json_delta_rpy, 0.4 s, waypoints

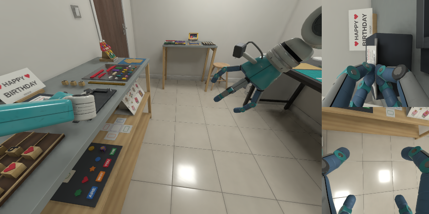R 504 -173 960, 31 49 -82, 71 -69 -14, 94, tips 0 -54 123, 54 0 123, 0 53 123, -54 0 123. L 550 437 881, 44 87 -23, 62 -48 -62, 0, tips 0 6 122, 6 0 123, 0 -7 123, -5 0 123. Base. Head 3 35. Camera 164 4 1145, 82 4 -58, 5 -100 0

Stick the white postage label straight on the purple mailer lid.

{"right": {"position": {"x": 0.3, "y": 0.3, "z": 0.0}, "thumb": {"thumb_x": 0.0, "thumb_y": -0.2, "thumb_z": 0.0}, "index": {"index_x": -0.1, "index_y": 0.0, "index_z": 0.1}, "middle": {"middle_x": 0.0, "middle_y": 0.3, "middle_z": 0.0}, "ring": {"ring_x": -0.3, "ring_y": 0.0, "ring_z": 0.0}}, "left": {"position": {"x": -2.1, "y": -14.1, "z": 20.2}, "rotation": {"roll": -1.9, "pitch": 0.6, "yaw": -0.5}, "thumb": {"thumb_x": 0.0, "thumb_y": -26.9, "thumb_z": -23.4}, "index": {"index_x": -36.8, "index_y": 0.0, "index_z": -38.2}, "middle": {"middle_x": 0.0, "middle_y": 36.8, "middle_z": -36.9}, "ring": {"ring_x": 36.3, "ring_y": 0.0, "ring_z": -37.4}}, "base": {"forward": 0.1, "left": 0.0, "turn_left": 0.0}, "head": {"pan": 0.1, "tilt": 0.0}}
